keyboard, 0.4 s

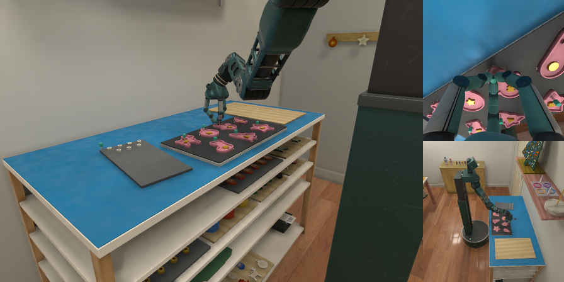R 22 289 1055, 0 100 0, 98 0 -21, 6, tips 0 -11 151, 10 6 152, -10 6 151. Base. Camera 1115, 0 34 94, 100 1 0

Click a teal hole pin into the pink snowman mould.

> f7 x6
